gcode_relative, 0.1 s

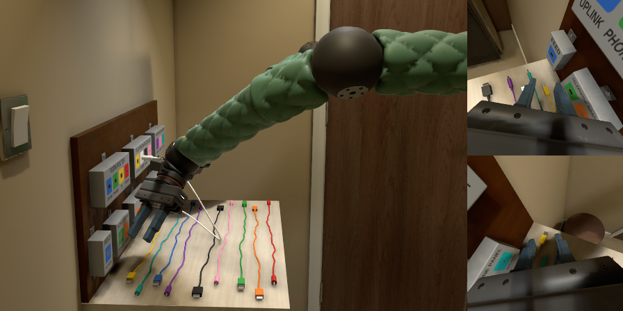R 984 -352 900, 39 -59 -71, -84 -55 0, 38. L 1004 200 906, 39 59 -71, 83 -55 0, 37. Base. Camera 759 1258 1300, 4 -98 -20, -100 -4 0

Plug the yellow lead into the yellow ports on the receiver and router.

T1 G91 G1 X6.3 Y-4.9 Z-12.2
